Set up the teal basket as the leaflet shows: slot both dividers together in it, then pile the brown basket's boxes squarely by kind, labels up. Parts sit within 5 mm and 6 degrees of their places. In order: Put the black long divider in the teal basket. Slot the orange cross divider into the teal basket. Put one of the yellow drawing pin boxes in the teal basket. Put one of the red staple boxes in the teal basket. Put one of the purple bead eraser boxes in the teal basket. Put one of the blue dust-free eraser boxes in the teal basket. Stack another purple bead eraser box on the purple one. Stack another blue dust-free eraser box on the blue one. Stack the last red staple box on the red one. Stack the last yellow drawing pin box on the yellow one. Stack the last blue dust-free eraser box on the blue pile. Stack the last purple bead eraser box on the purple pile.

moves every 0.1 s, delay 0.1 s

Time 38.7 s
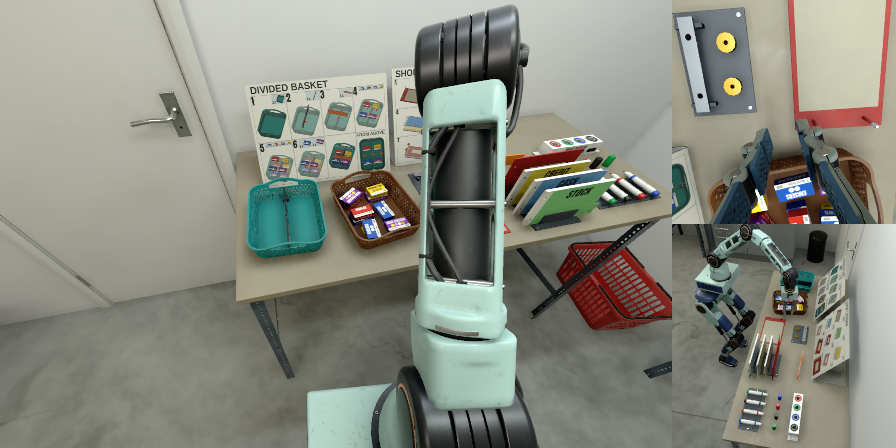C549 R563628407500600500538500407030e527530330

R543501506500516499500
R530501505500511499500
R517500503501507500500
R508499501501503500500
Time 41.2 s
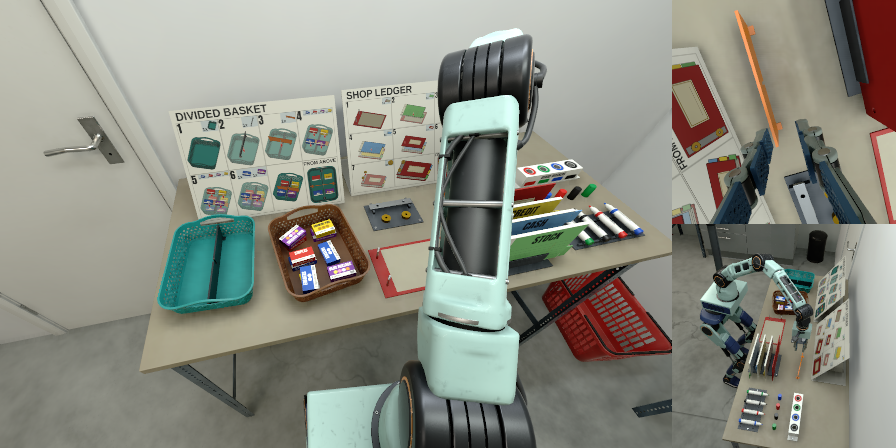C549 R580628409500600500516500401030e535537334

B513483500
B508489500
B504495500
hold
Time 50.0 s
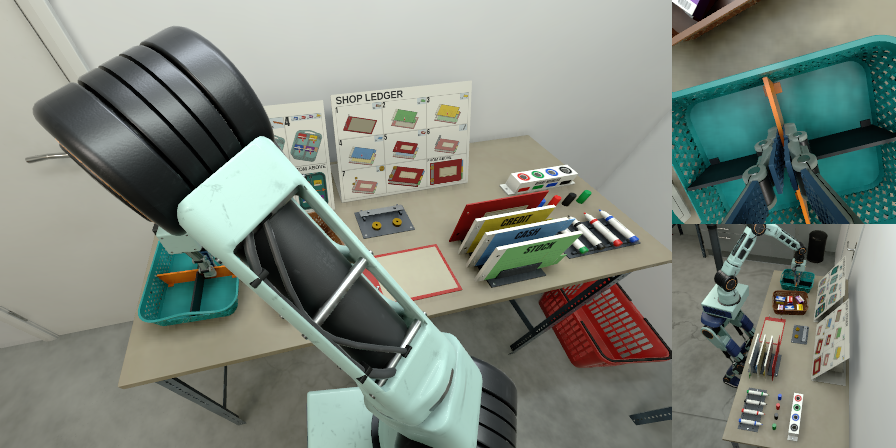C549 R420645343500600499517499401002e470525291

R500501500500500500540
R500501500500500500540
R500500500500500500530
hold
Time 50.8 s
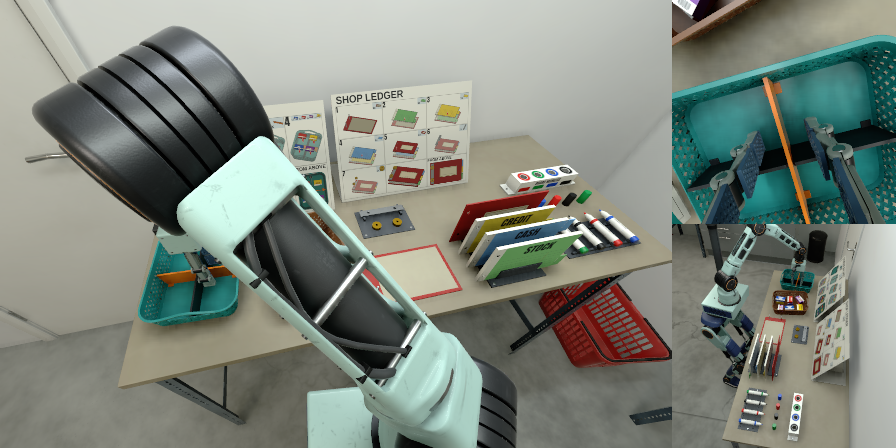C549 R420644343500600499517499401049e470525290

R518457508500498500500
R533462515500497500500
R547478522500495500500
R556494526500493500500
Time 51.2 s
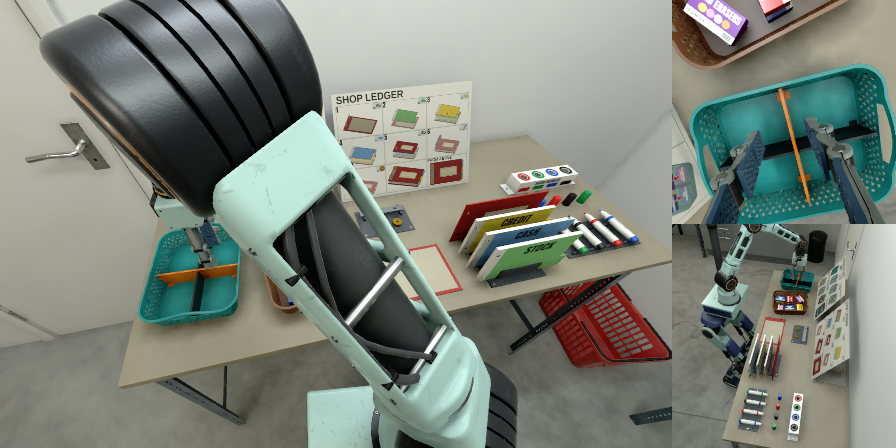C549 R428628346500600499520499402049e479517288

R558500527500493500500
R557500526500494499500
R557500526501494499500
R557501527501493499500
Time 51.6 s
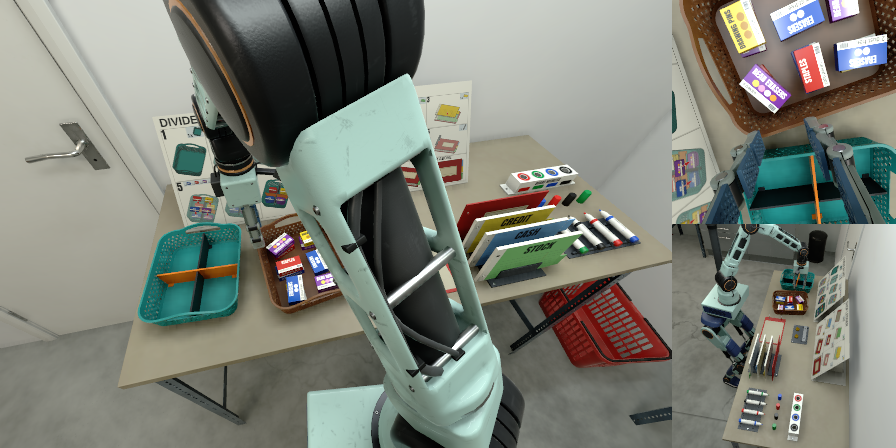C549 R452626358500600499529499404049e490513292

R555502525501494499500
R546507521500495499500
R532512514500496500500
R516512508
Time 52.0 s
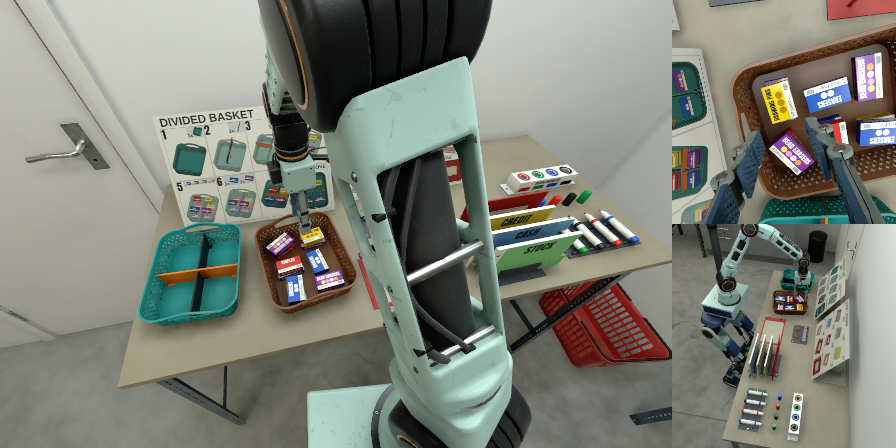C549 R475628368500600500538500407049e498511297

R505507503
hold
hold
R500499500
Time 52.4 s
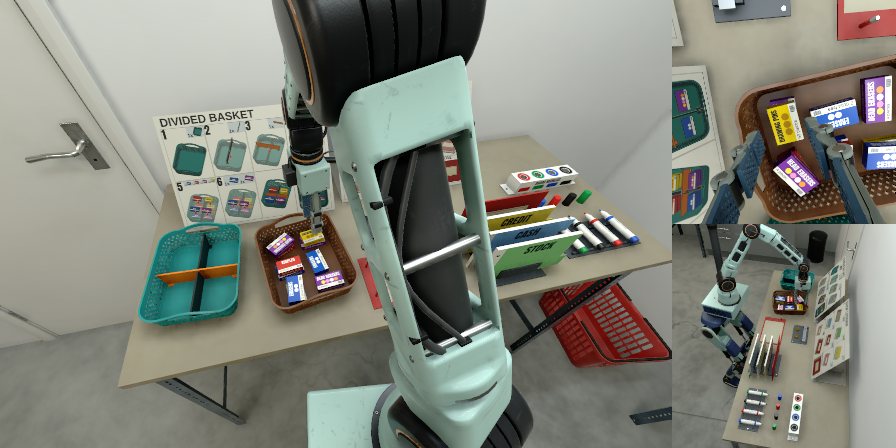C549 R479631370499600500540500408049e498512299

hold
R500502500
R498511499500500499500
R497521498
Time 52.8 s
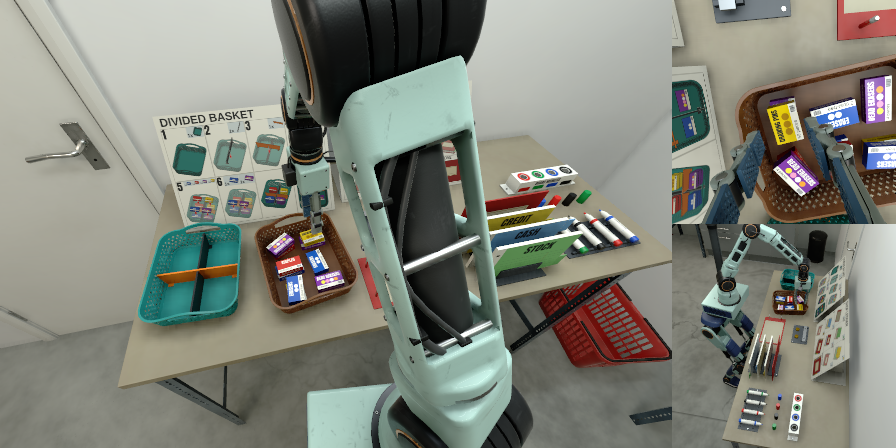C549 R479631370500600500540500408049e498512299

R497524498
R500523499
R500518500
R500513499
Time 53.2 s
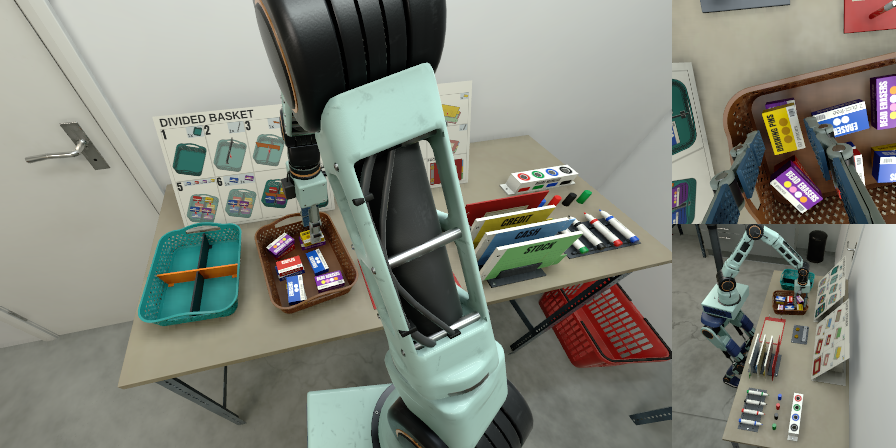C549 R479641370501600500540500408049e495515303

R500507499
hold
hold
hold
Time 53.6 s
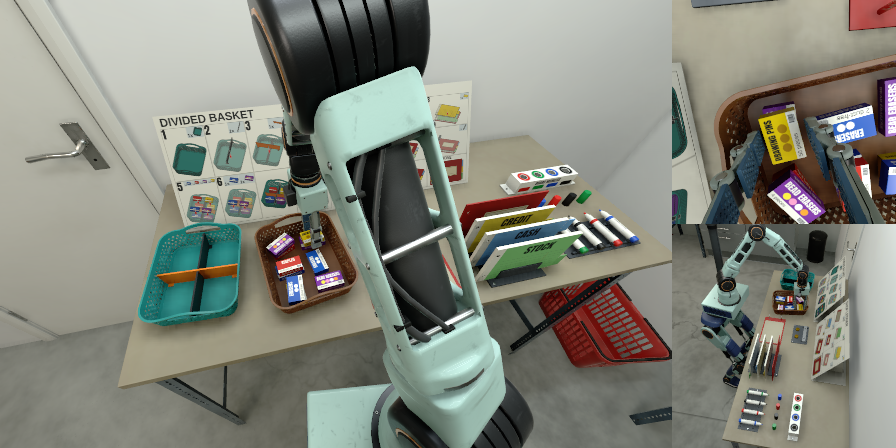C549 R479644369500600500540500408049e494517304

R500500501500500500487
hold
R500500500
hold
R500493500
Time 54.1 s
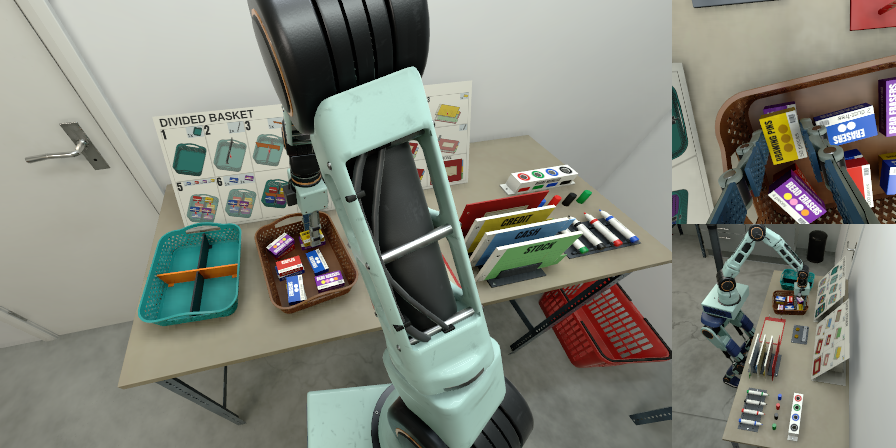C549 R479644369500600500540500408037e494517305

R500482500
R494469499500501500500
R485458497500502500500
R472462494500503500500
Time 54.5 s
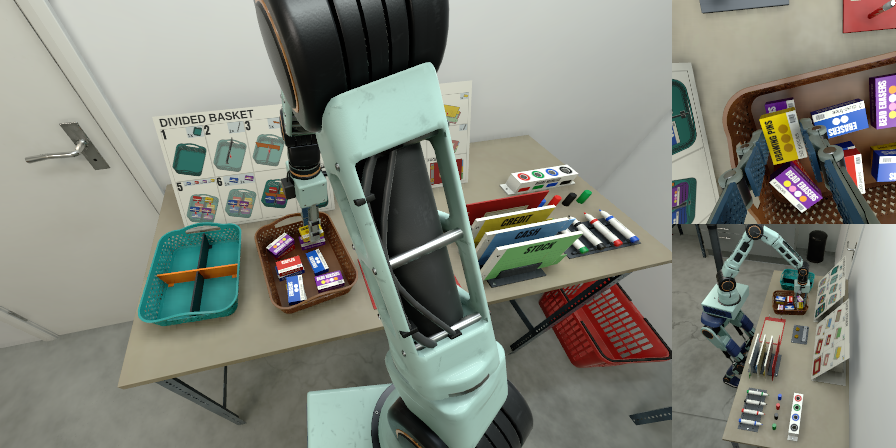C549 R478637369500600500539500408037e496514301

R457478490499505500500
R446493488499506500500
R443499487499507500500
R443500487500507500500
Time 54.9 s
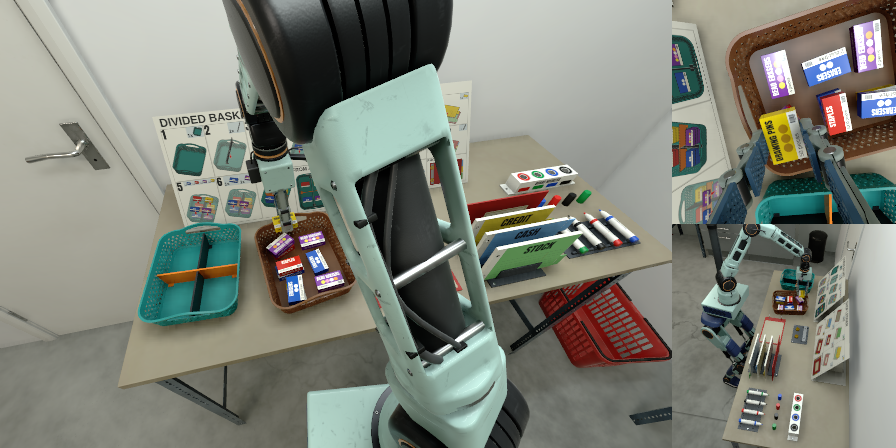C549 R461626366500600500533499405037e492513296

R444501488500507500500
R444502487500506501500
R446503487500506501500e472516496
R455507490500505501500
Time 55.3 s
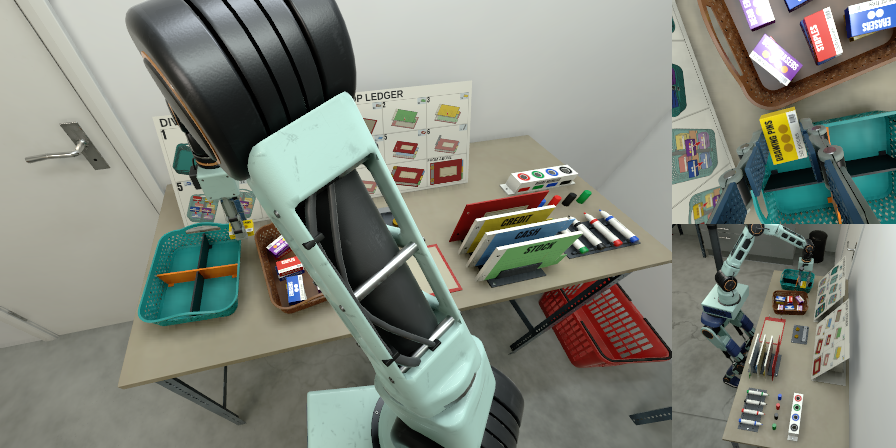C549 R436626360501600499523499403037e481519295

R471513493500503500500
R487512497500502501500
R496505499
R499500500
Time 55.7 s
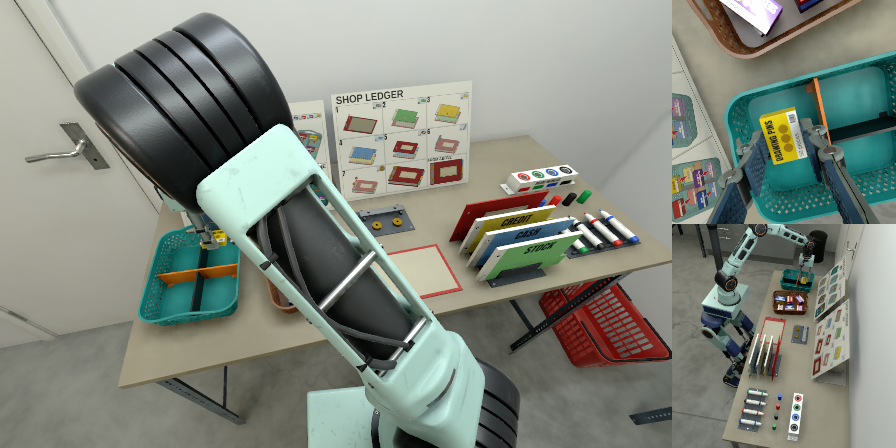C549 R422631356501600499517499401037e473525294

hold
hold
R501513500
R501526500
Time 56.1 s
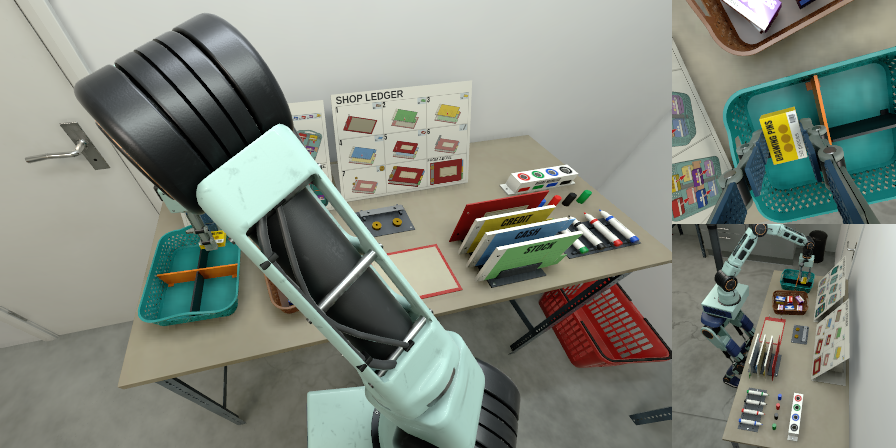C549 R422631357500600499517499401037e473525295

R501535500
R500536500
R500528500
R500518500
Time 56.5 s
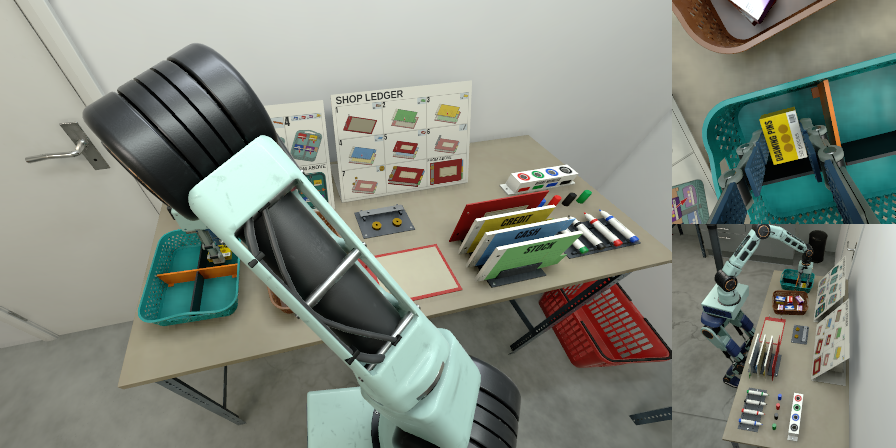C549 R422646356500600499517499401037e469529297

R501507500
hold
hold
R500501500500500500511
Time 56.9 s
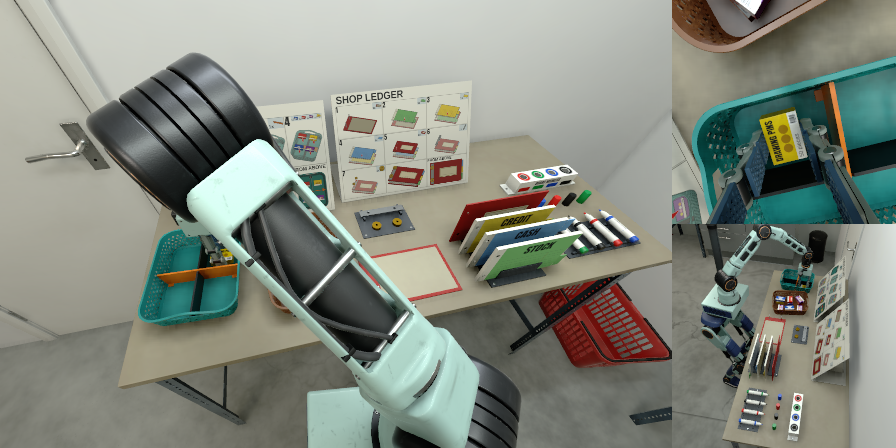C549 R422649356500600499517499401037e468531298

hold
hold
hold
R500493500
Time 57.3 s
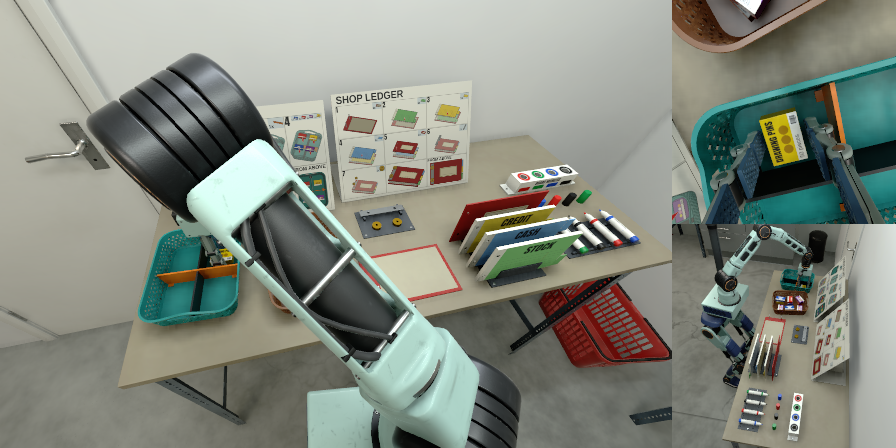C549 R422649356500600499517499401048e468531298

R500480500
R503464500500499500500
R510452499
R524455496500497500500
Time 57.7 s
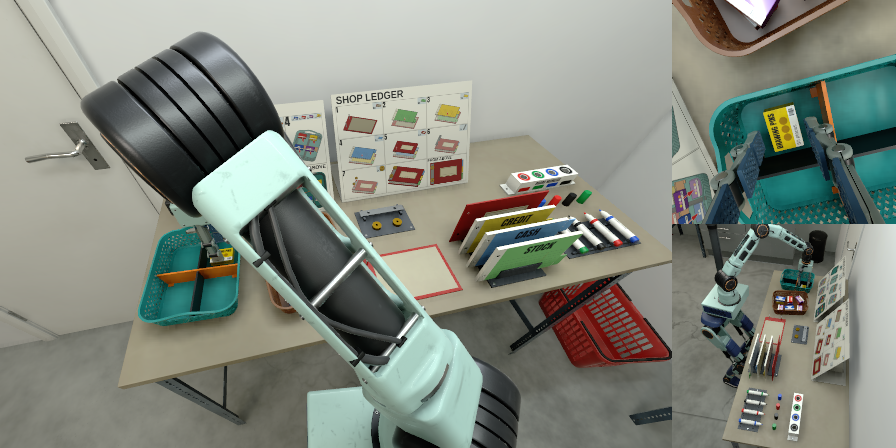C549 R423638356500600499518499402048e471527296

R543470491500495500500
R555487490500494499500
R561495489500493499500
R560500489499493500500
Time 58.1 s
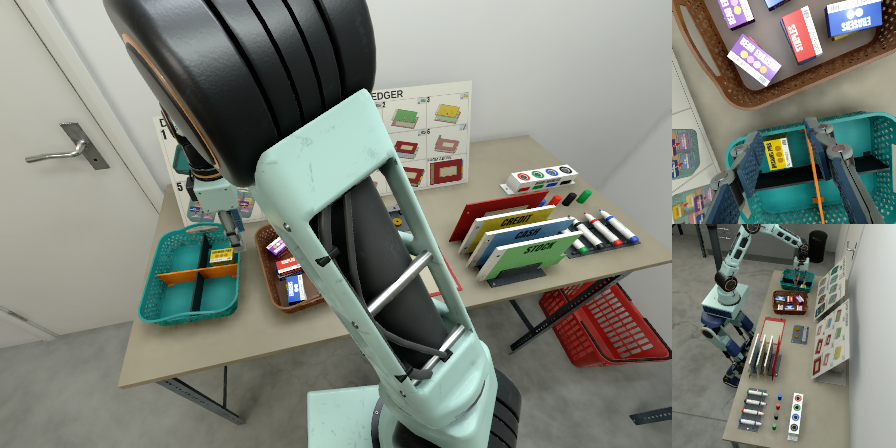C549 R442627353500600500525500403048e484515290

R558503489499494500500
R550507491500495499500
R532512493500496499500
R516512497
